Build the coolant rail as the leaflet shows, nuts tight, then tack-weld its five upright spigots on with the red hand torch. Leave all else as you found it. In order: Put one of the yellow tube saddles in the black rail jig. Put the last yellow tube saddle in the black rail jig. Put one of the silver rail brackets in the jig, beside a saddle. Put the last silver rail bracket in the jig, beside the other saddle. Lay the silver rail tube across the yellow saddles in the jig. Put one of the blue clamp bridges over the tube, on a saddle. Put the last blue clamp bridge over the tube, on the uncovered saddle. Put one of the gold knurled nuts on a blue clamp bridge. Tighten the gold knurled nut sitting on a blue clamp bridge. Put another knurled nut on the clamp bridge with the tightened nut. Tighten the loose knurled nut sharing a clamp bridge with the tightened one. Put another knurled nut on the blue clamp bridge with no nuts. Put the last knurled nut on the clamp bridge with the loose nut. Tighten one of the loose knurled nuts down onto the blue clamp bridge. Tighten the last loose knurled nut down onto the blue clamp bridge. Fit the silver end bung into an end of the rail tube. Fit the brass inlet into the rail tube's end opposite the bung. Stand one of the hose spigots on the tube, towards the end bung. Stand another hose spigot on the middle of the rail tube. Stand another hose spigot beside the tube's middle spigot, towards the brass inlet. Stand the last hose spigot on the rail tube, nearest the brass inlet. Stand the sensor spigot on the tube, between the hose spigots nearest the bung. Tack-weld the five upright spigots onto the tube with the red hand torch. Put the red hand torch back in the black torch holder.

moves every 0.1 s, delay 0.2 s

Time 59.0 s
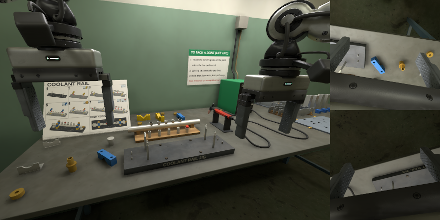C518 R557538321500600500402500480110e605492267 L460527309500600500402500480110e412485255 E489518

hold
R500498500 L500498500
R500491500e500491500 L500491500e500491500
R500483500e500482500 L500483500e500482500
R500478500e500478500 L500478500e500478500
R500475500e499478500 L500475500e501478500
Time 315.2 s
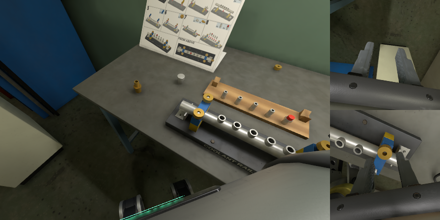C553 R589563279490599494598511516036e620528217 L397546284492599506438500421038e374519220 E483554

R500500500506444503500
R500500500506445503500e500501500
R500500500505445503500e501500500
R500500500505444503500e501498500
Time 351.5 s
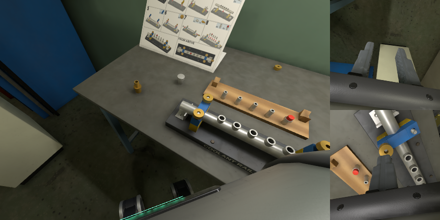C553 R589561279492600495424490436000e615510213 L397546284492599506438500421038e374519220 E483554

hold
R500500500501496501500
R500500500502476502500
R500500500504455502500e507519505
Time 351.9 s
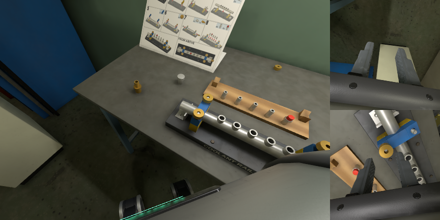C553 R589561279492600495424490435036e615510213 L397546284492599506438500421038e374519220 E483554

R500501500505446502500
R500501500505444503500e508525507
R500500500505444503500
R500500500505444502500e506521507
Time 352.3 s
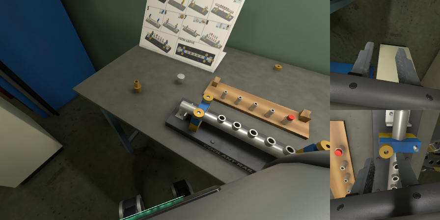C553 R589561279491600495471493405036e617517214 L397546284492599506438500421038e373519220 E483554

R500500500505444502500
R500500500505444503500e502509503
R500500500505444503500e500501501
R500500500505444502500e500499501
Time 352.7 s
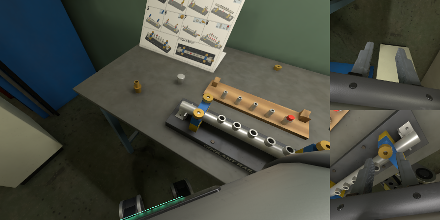C553 R589562279491599495563502422036e620527217 L397546284492599506438500421038e373519220 E483554

R500500500505444502500e500499501
R500500500505444503500e501503501
R500500500505444503500e499498499
R500500500505444503500e500500500
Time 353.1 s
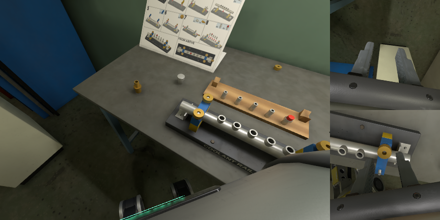C553 R589562279492600495600508497036e620527218 L397546284492599506438500421038e374519220 E483554

R500500500505444503500e500501500
R500500500505444503500e499497500
R500500500505444503500
R500500500505444503500e500501499
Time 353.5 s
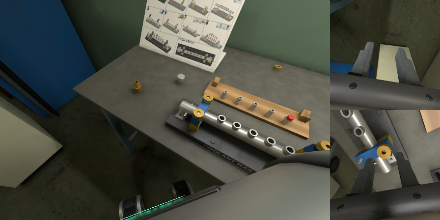C553 R589562279491599495566509574036e620528218 L397546284492599506438500421038e373519220 E483554

R500500500505444503500e501499500
R500500500505448502500e499497499
R500500500503468501500
R500500500501489500464
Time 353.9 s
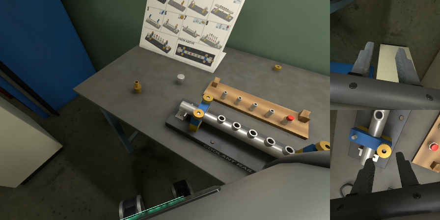C553 R589562279491599495497505600036e620528218 L397547284492599506438500421038e373519220 E483554

R500500500
hold
hold
R500500500499505500500
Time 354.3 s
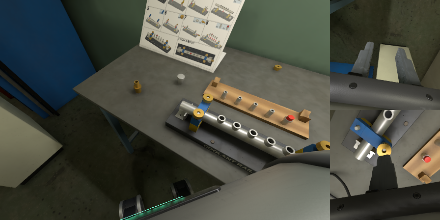C553 R589562279492600496468502595000e620528218 L397546284492599506438500421038e373519220 E483554

R500500500497524499500
R500500500496545498500
R500500500496554497500
R500500500495556497500
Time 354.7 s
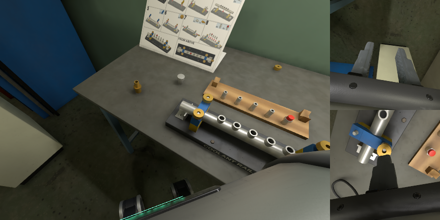C553 R589562279491599495493505600000e619525217 L397546284492599506438500421038e373519220 E483554

R500500500495556498500
R500500500496556498500e495491496
R500500500496556497500e498498499
R500500500495556497500e500500500
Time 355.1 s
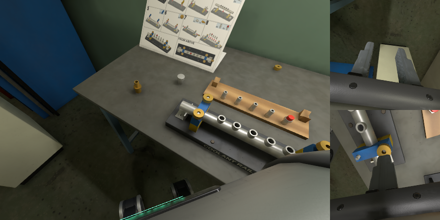C553 R589562279491599495571510569000e616515214 L397546284492599506438500421038e374519220 E483554

R500500500495556497500e501503501
R500500500495556497500e501502501
R500500500495556497500e501501500
R500500500495556497500e500499500
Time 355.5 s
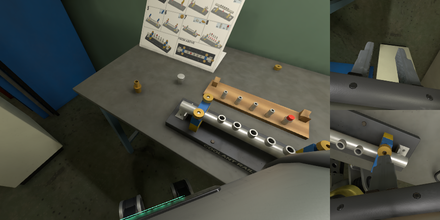C553 R589561279491600495599508490000e616515214 L397546284492599506438500421038e374519220 E483554

R500500500495556498500e499499500
R500500500495556498500e500501500
R500500500495556497500e500499500
R500500500495556497500e499497500
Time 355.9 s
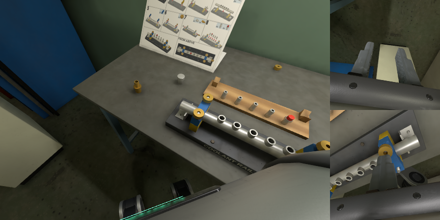C553 R589561279491599495557501418000e616514214 L397546284492599506438500421038e374519220 E483554

R500500500495556497500e501502501
R500500500495556497500e499496500
R500500500495556498500e494486498
R500500500495552498500e497492499
